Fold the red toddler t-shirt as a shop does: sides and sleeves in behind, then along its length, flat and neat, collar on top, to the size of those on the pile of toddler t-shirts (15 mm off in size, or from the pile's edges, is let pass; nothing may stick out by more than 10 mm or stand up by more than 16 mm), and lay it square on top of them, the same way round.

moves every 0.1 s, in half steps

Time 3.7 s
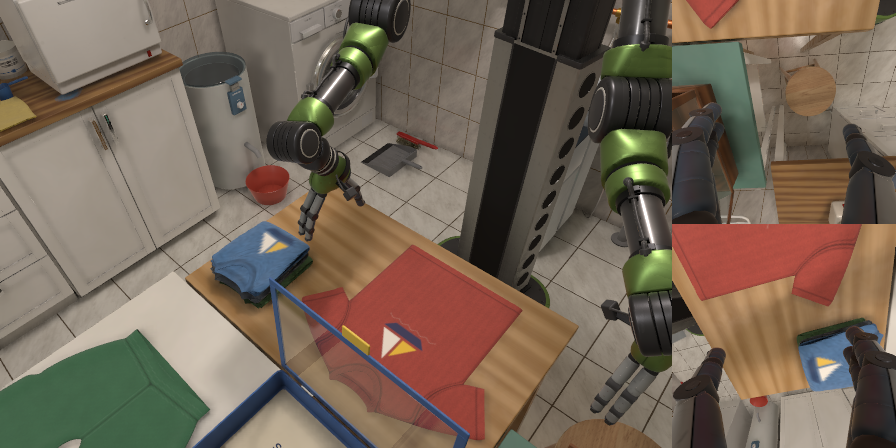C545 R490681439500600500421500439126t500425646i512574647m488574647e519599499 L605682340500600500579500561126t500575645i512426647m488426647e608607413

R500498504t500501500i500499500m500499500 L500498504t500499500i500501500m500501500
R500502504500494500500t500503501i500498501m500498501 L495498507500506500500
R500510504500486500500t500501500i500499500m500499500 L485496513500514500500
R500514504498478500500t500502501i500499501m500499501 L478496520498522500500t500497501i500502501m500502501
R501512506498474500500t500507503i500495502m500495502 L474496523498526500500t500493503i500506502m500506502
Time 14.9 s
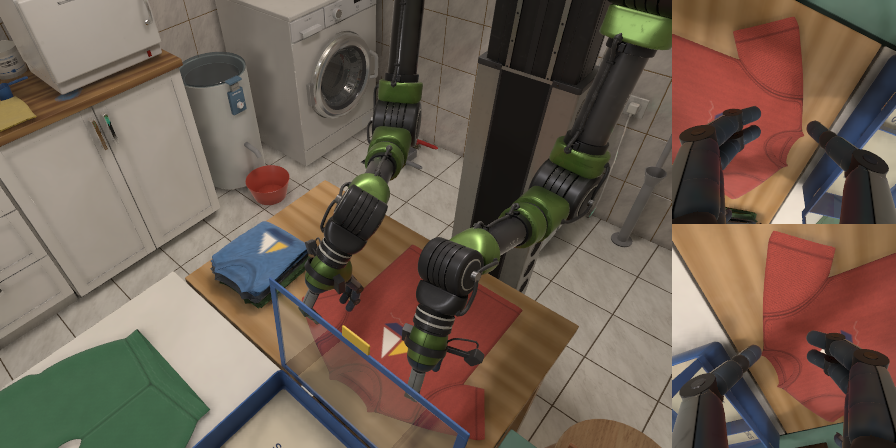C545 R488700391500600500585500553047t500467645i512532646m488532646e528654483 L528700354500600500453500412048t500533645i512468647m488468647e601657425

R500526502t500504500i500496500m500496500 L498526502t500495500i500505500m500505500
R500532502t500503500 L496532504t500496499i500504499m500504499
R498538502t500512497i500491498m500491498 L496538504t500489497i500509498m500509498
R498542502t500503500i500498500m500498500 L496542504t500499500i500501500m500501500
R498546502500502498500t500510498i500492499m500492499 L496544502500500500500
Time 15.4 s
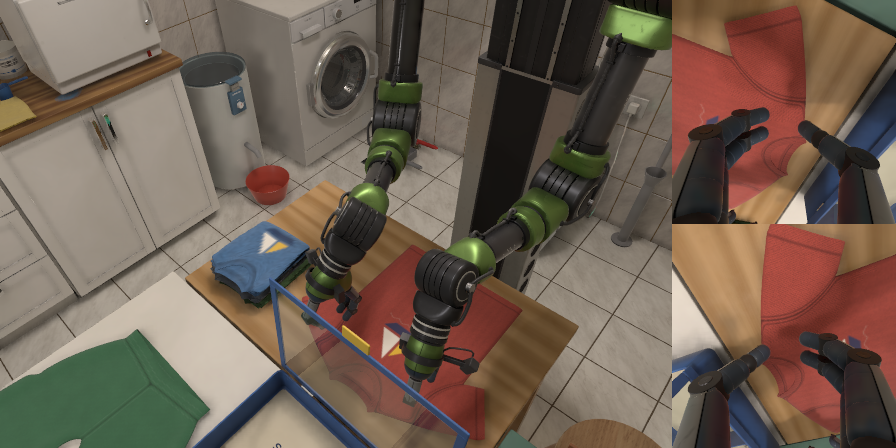C545 R488708391500600500585500553030t500477644i512524645m488524645e527654484 L527708354500600501453501412030t500524644i512476646m488476646e601657426

R500548500t500495501i500503501m500503501 L494546503
R500548500t500495501 L494546503500502498500
R498546500500500500500 L494546503
R498540502t500497501 L496542502
R498536502500500500500 L496536504
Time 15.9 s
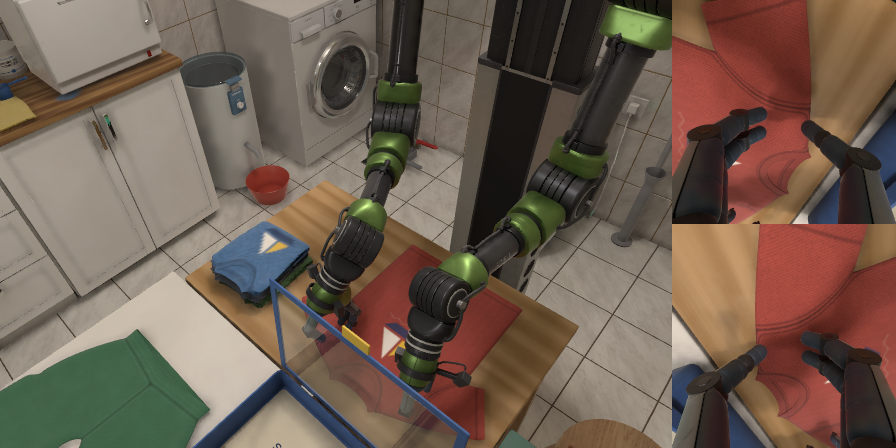C545 R488718391501600501585499552037t500473645i512527646m488527646e527653483 L526718354501600501452501412037t500528645i512474647m488474647e600657425

R500530502 L496530504500500500500
R500524500 L496524502
R500516502 L498514502
R500506502500500500500
hold
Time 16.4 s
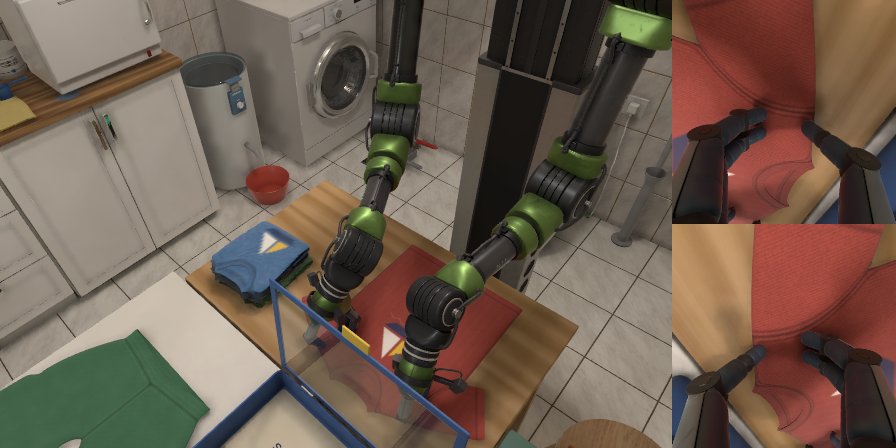C545 R487723391501600501585498552037t500472645i512527646m488527646e527653482 L525723354501600501452502412037t500528645i512474647m488474647e599657425

hold
hold
R502502502 L502500502
R502504502 L500504500
R500506502 L500506500
R500504502 L500504502
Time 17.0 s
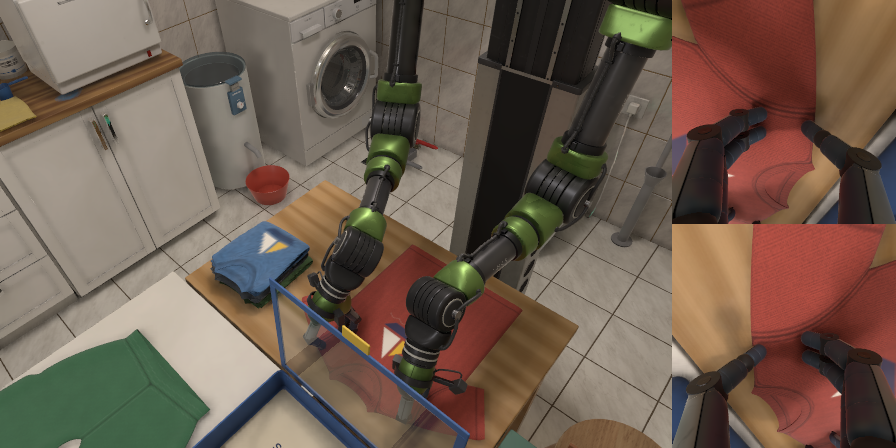C545 R488724391501600501585499552037t500472645i512527646m488527646e527653481 L525724354501600501452501412037t500527645i512473647m488473647e599657424

R500504502 L502504502
Lt500501500
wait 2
Rt500504499i500498500m500498500 Lt500497500i500503500m500503500
Rt500512496i500491498m500491498 Lt500489497i500508498m500508498
Rt500521493i500484496m500484496 Lt500482494i500514496m500514496
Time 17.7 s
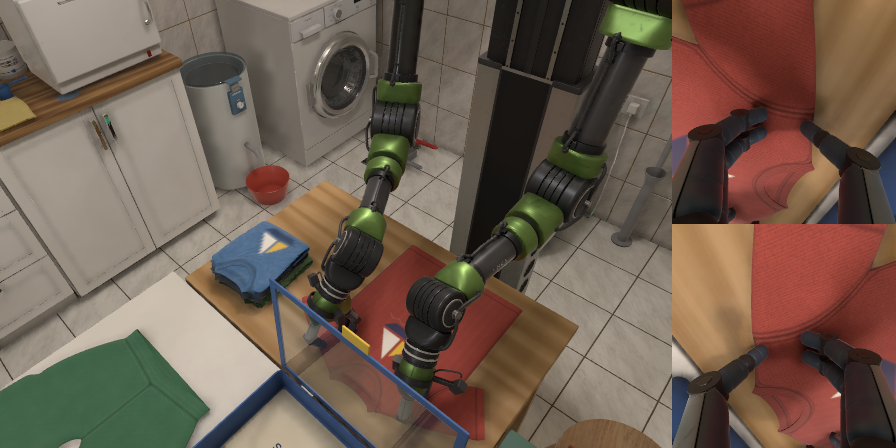C545 R488724391501600501585499552031t500477644i512525646m488525646e527653481 L526724354501600501452501412031t500524645i512476646m488476646e599657424

Rt500519493i500484495m500484495 Lt500484494i500513496m500513496
Rt500509498i500491498m500491498 Lt500494499i500507499m500507499
Rt500501501i500497500m500497500 Lt500501502i500502501m500502501
Rt500495503i500502502m500502502 Lt500505503i500498502m500498502
Rt500490505i500507503m500507503 Lt500508503i500494502m500494502
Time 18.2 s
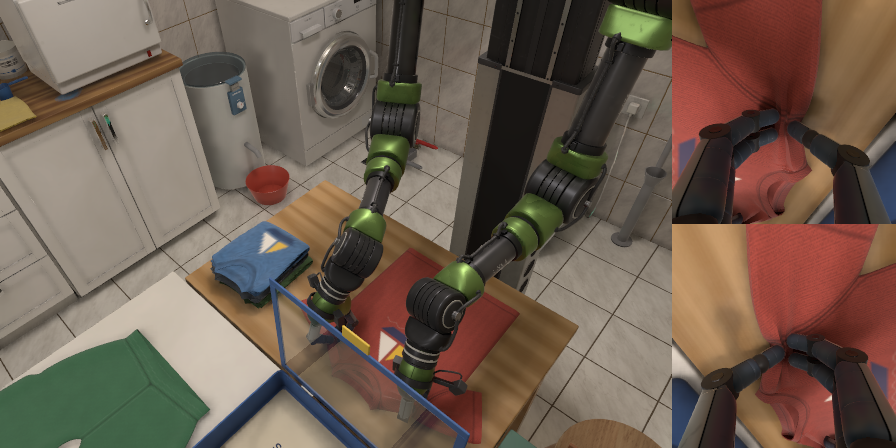C545 R488724391501600501585498552004t500491640i512512643m488512643e527653481 L526724354501600501452501412010t500513642i512486644m488486644e599657424

Rt500486505i500510503m500510503 Lt500510503i500492502m500492502
Rm500509503 L500500502t500509503i500492502m500492502
Rt500491502i500507502m500507502 Lt500507502i500493502m500493502
Rt500497501i500503501m500503501 Lt500503501i500497501m500497501
Rt500505499i500497499m500497499 Lt500494498i500505499m500505499
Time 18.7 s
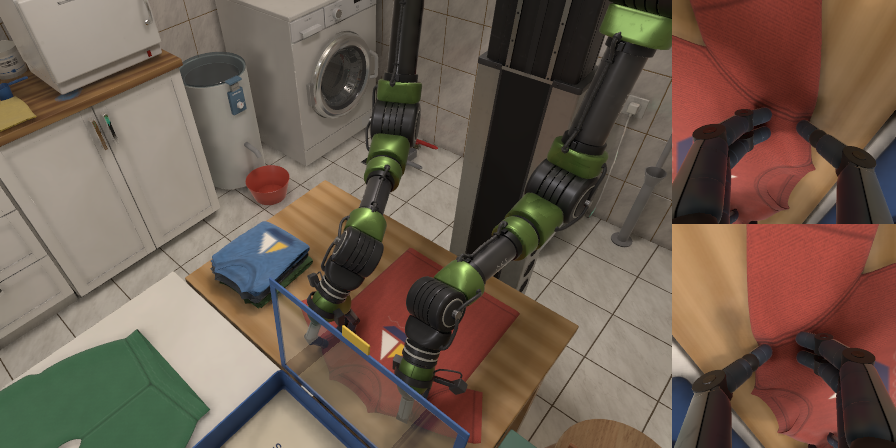C545 R488724391501600501585499552026t500478645i512521646m488521646e527653481 L526724354501600501452501412027t500522645i512478646m488478646e599657424

Rt500513496i500491497m500491497 Lt500485495i500512497m500512497
Rt500519492i500485495m500485495 Lt500478491i500517494m500517494
Rt500519492i500484495m500484495 Lt500479490i500517493m500517493
Rt500514494i500487496m500488496 Lt500488495i500512496m500512496
Rt500510496i500490497m500490497 Lt500493498i500508498m500509498
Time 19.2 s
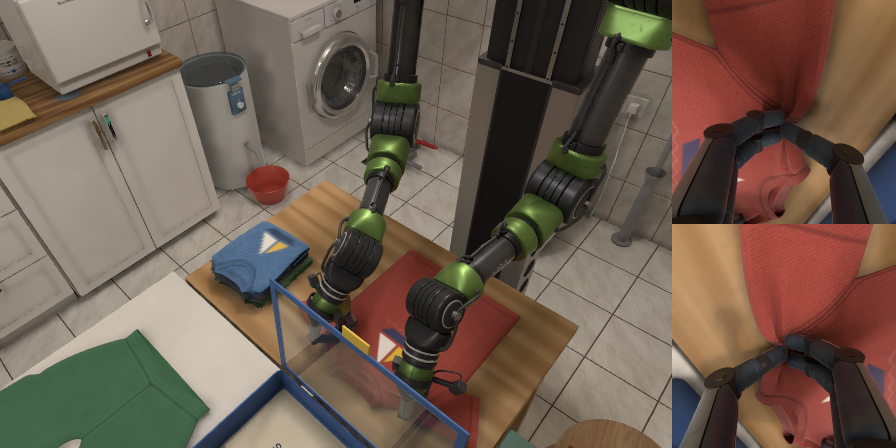C545 R488725391501600501585498552000t500495639i512509643m488509643e527653481 L526725354501600501452502412000t500505639i512492642m488491642e599657424

Rt500508497 Li500508498
Rt500511495i500489496m500488496 Lt500489495i500511496m500511496
Rt500516491i500485493m500485493 Lt500484491i500515493m500516492
Rt500517490i500484493m500484492 Lt500483490i500516492m500517492
Rt500517490i500484493m500483492 Lt500483490
Rt500517490
Ri500484492
Rt500518490 Li500516493
hold
Lt500482490
Ri500483492 Li500516492m500517492
R500498502m500483491 L500498502
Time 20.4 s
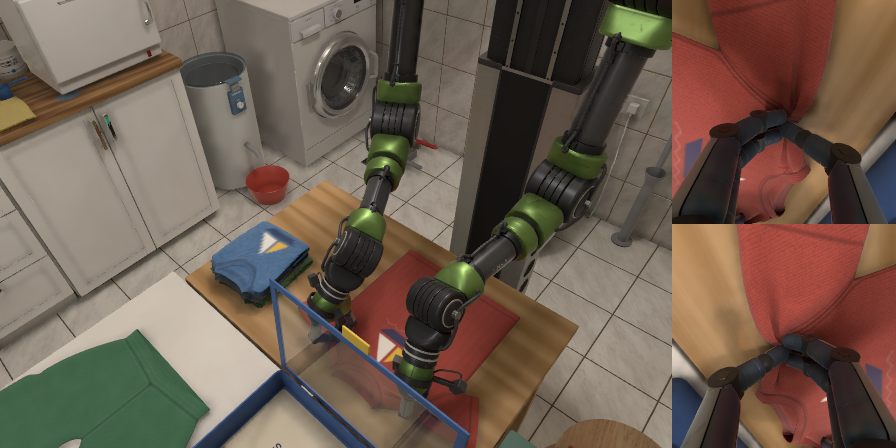C545 R488724391501600501585498552000t500496640i512507644m488507644e527653481 L526724354501600501452501412000t500504640i512494644m488492644e599657424

R500492502t500518489 L500492502
R498484502m500482491 L500484502m500518491
R498476502 L498476502
R496468502 L498468502i500516492
R496462502 L496460500
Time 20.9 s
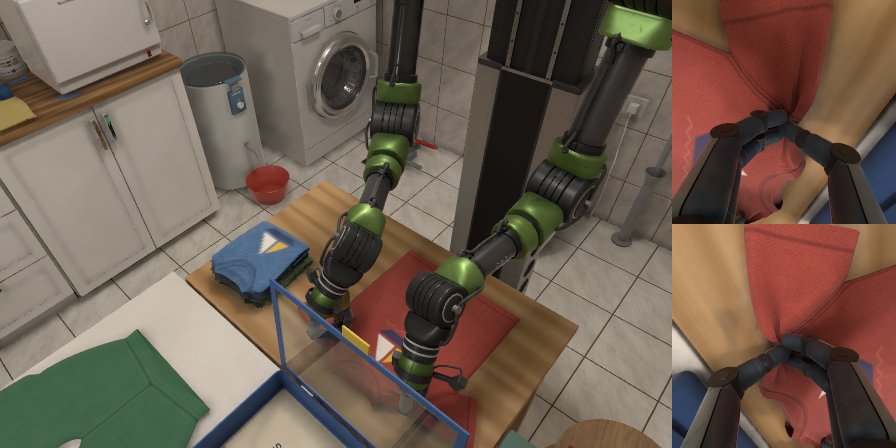C545 R487720391501600501585499552000t500496640i512507644m488507644e527653482 L525720354501600501452501412000t500504640i512494644m488492644e599657425

R496456500 L498456500t500482490
R496454500 L496454500
R496454500 L496454502m500519491
R496454500 L496454502t500482489i500517491
R496456500 L496456502
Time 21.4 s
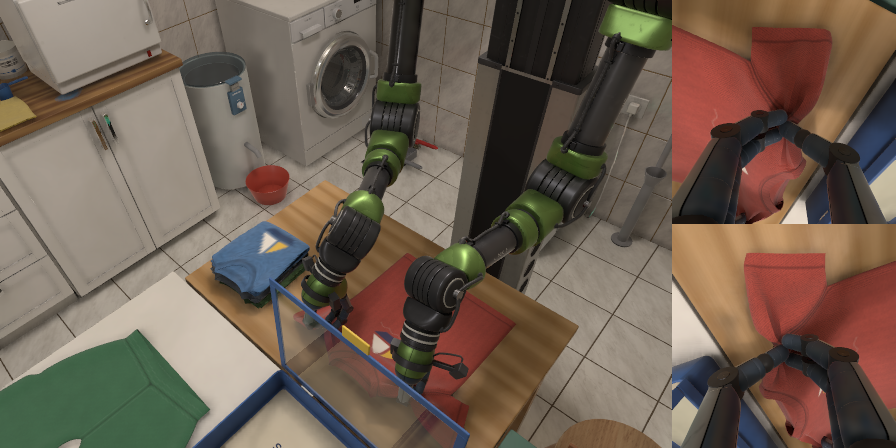C545 R486710391501600501585499552000t500496640i512506644m488507644e526653482 L524710354501600501452501412000t500503640i512495644m488492645e599657425

R496460502 L498460502
R496464502 L498464502t500481489m500520490
R496470502 L498470500
R498476502 L498476500
L500486502
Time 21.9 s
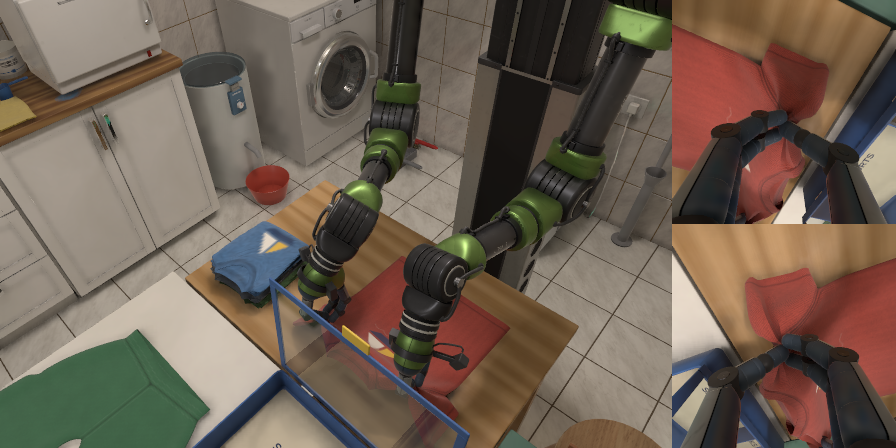C545 R485703391501600501585498552000t500496640i512506644m488507644e526653482 L524703354501600501452501412000t500503641i512495644m488492645e598656424

hold
hold
hold
R498488502 L498488502
R496478502 L496478502
R492468503 L494466503
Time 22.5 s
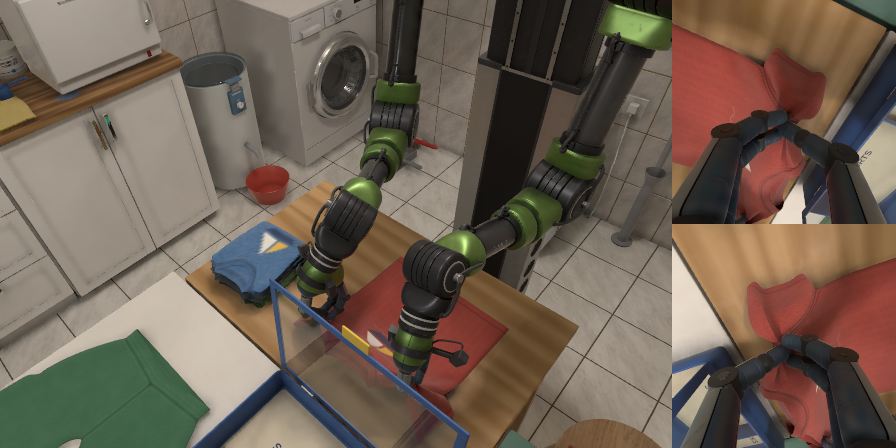C545 R485701391501600501585498552000t500496640i512506644m488507644e526653482 L523701354501600501452501412000t500503641i512495644m488492645e597656424

R492464505 L492462503
R492458505 L492458503
R492454505 L490456505
R490452505 L490452505
R488450505 L490450505
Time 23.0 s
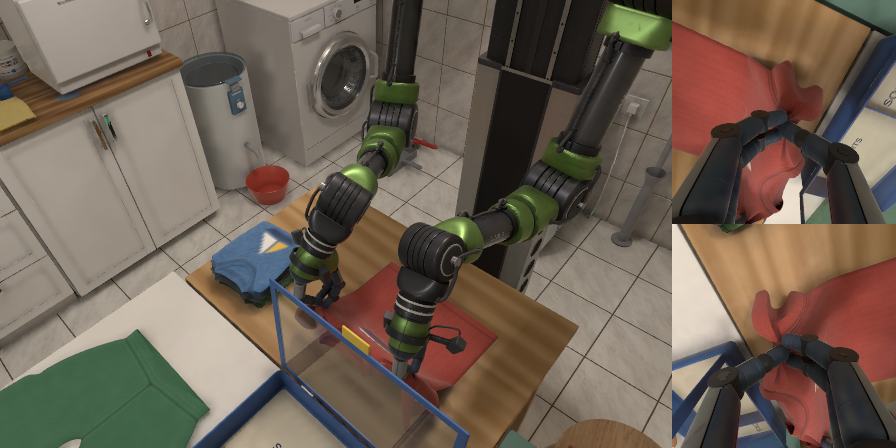C545 R483692392501600501585499552000t500496640i512506644m488507644e525652481 L521692355501600501452501412000t500503641i512495644m488492645e595655422

R488446505 L490446505
R488442505 L488444505
R488440505 L489440507
R487440507 L489438507
R487438507 L487436507
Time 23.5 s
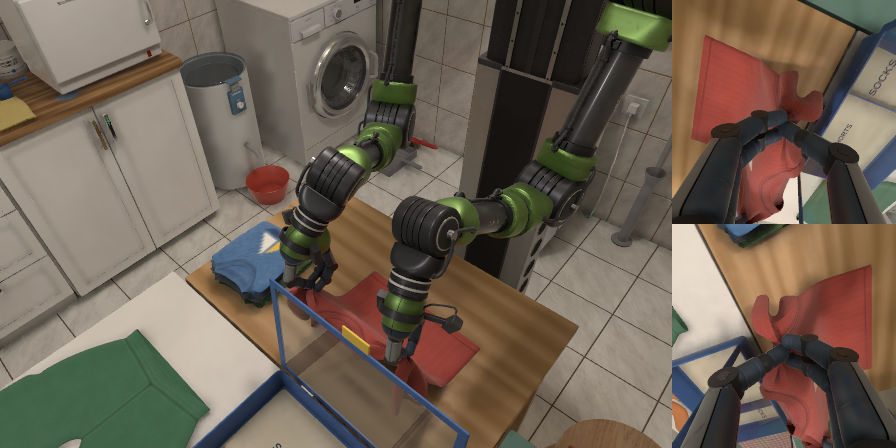C545 R480679393501600501585499552000t500496640i512506644m488507644e523651478 L518679356501600501452501412000t500503641i512495644m488492645e591654420

R489434507 L487436507
R489434507 L487434507
R487434509 L487432507
R487432509 L487432509
R487432509 L489432509
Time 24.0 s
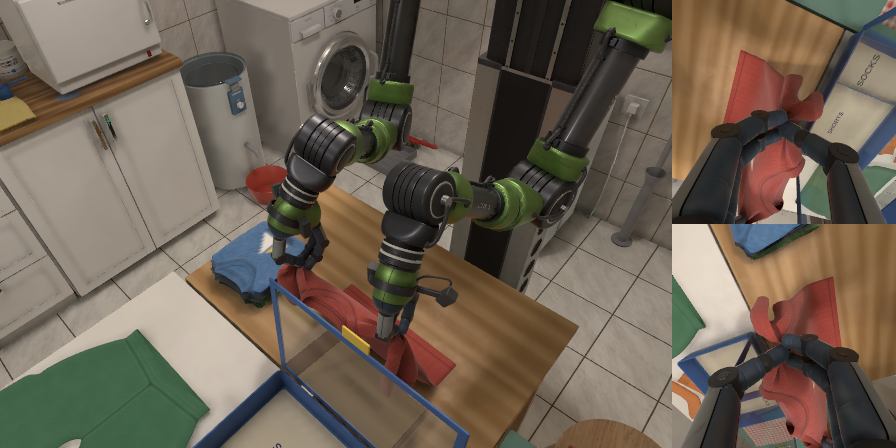C545 R477664394501600501585499552000t500496640i512506644m488507644e520649474 L515664357501600501452501412000t500503641i512495644m488492645e585651417

R487432507 L489434509
R487434507 L489434507
R489436509 L489434507
R489436509502500500500 L489436509
R489438509 L489438509
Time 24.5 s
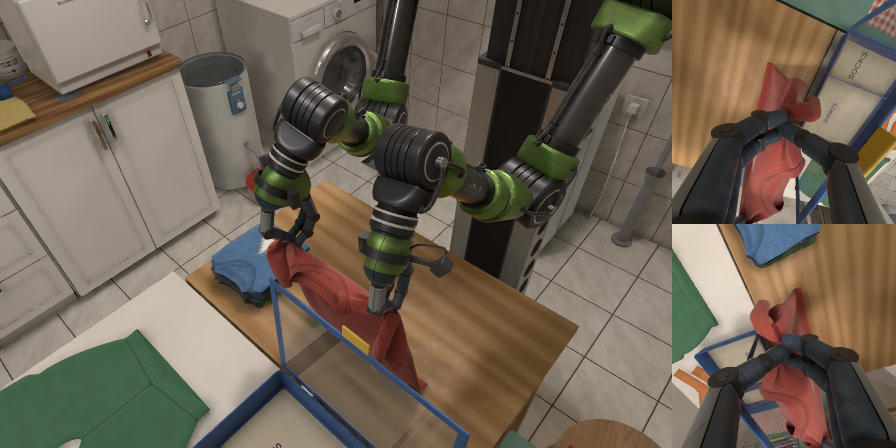C545 R474650395501600501585498552000t500496640i512506644m488507644e517645469 L512650359501600501452501412000t500503641i512495644m488492645e578647413

R489440509 L489440509
R491444509 L491444509
R491446509 L491446507
R491448507 L491450507i500517491
R493452507 L493452507
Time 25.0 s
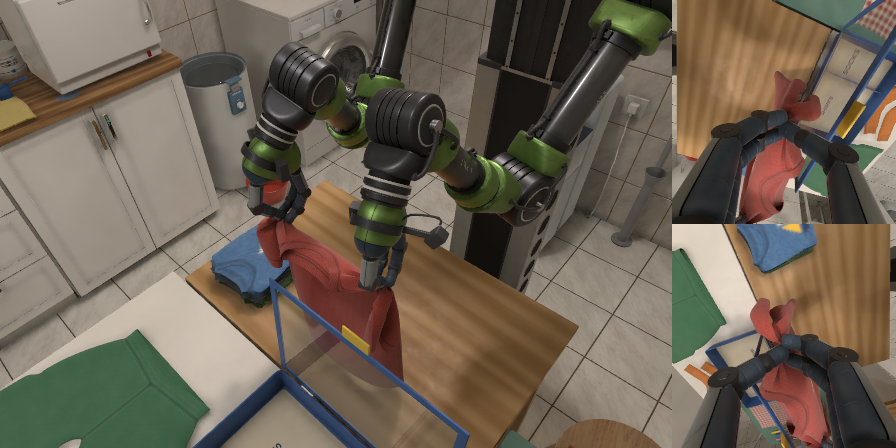C545 R471638397501600501585498552000t500496640i512506644m488507644e513641464 L510638360501600501452501412000t500503641i512495644m488492645e571642410

R493456507 L493454509
R493460507 L495458507
R495464507 L495462507
R497468506 L497468506
R499478506 L498478504
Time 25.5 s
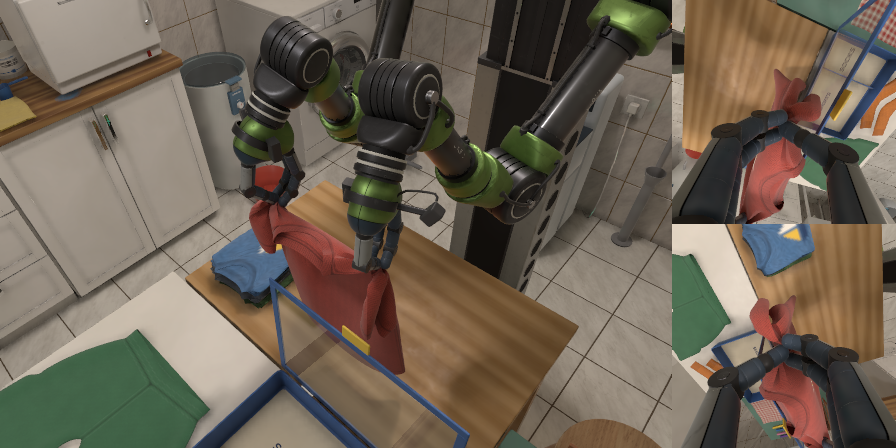C545 R470630398501600502585498552000t500496640i512506644m488507644e510637460 L508630361501600501452501412000t500503641i512495644m488492645e566638408

hold
hold
hold
hold
hold
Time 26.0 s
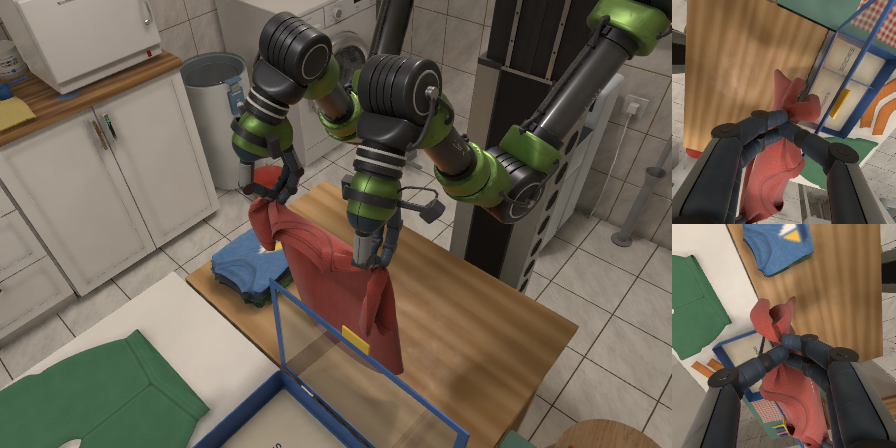C545 R470629398501600502585498552000t500496640i512506644m488507644e510636459 L508629361501600501452502412000t500503641i512495644m488492645e565637407

hold
hold
hold
hold
hold
hold
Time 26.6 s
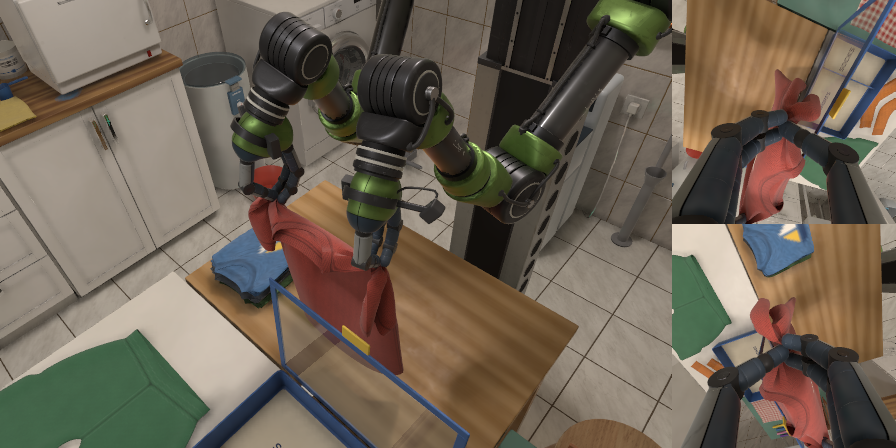C545 R470629398501600502585498552000t500496640i512506644m488507644e510636459 L508629361501600501452501412000t500503641i512495644m488492645e565637407

hold
hold
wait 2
R500502500496500502500 L500502502498500502500
R498504498493500507500 L498504500495500507500
R498508498491500509500 L498508498491500509500
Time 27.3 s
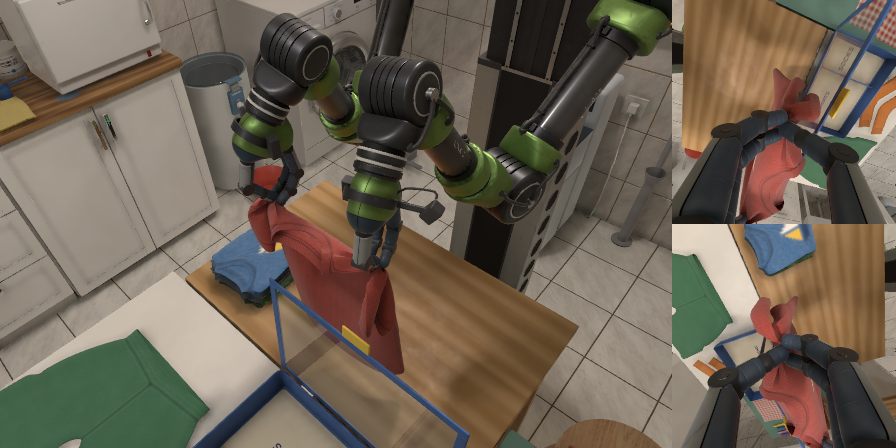C545 R469630397500600500585500552000t500496640i512506644m488507644e510637460 L508630361500600500452500412000t500503641i512495644m488492645e566638408

R498510498489500511500 L498510496489500511500
R496512496487500511500 L496512496487500513500
R495514494485500513500 L495514494485500513500
R493516495483500516500 L493516495483500516500
R493516495482500518500 L493518495481500516500
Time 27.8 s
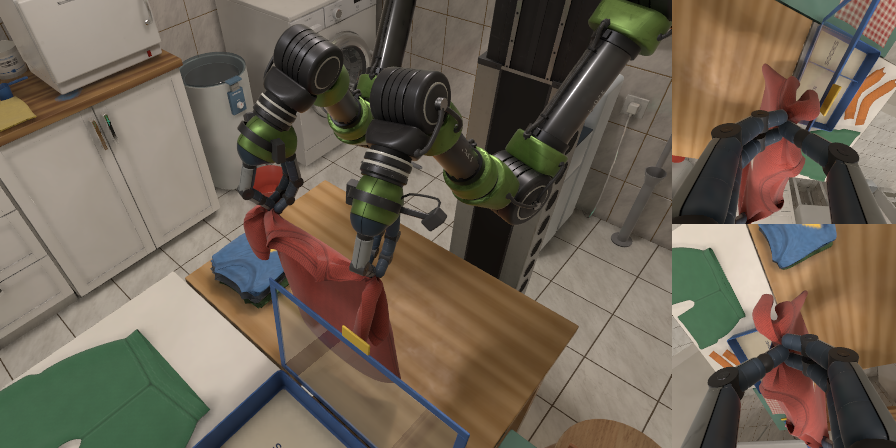C545 R468633396491599490585513551000t500497640i512506644m488507644e514642465 L506633359491599490453487413000t500503641i512495644m488492645e571642411

R493518495482500518500 L493518495482500518500
R493518493482500518500 L493518493482500518500i500517491
R493520493480500520500 L493518493480500520500
R493520493480500520500t500518489 L493520493480500520500
R493520493480500518500 L493520493480500518500
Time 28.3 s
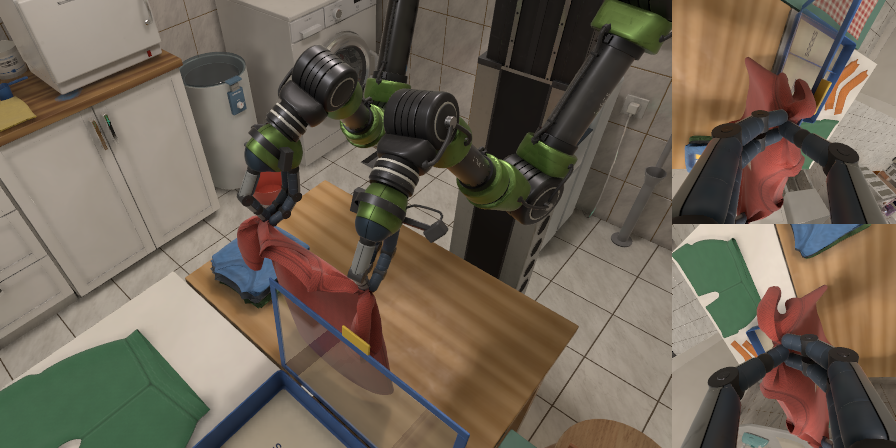C545 R466637393477594476581533548000t500497640i512506644m488507644e519648474 L504637357477594476456468416000t500503641i512495644m488492645e579649418

R491520493482500518500 L493518493482500518500
R491520493482500518500t500518489 L493518493482500518500
R493518495483500516500 L493518493483500516500
R495514494485500513500 L495516494485500513500
R496512496487500513500i500483491 L496514496487500513500
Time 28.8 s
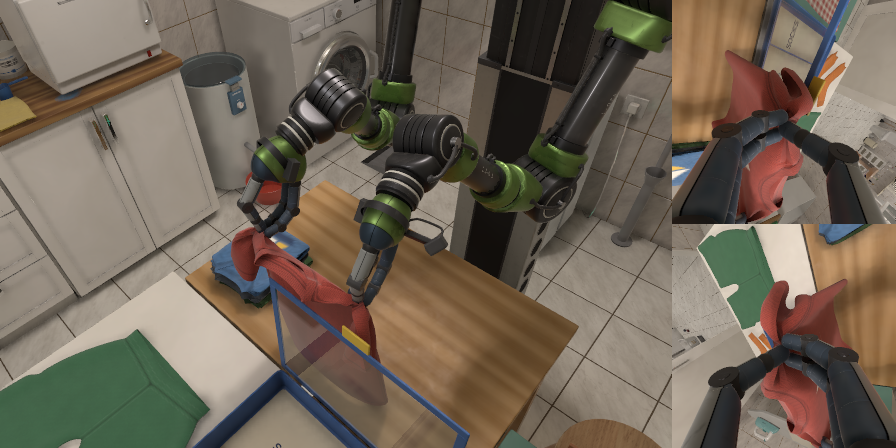C545 R463641391466587464576548543000t500497640i512506644m488507644e523653483 L502641355466587464461452422000t500503641i512495644m488492645e588653423

R496510496489500511500 L496512496489500511500
R498508498491500509500 L498510498491500509500
R500506500 L498504500495500507500
R500502502496500502500
hold
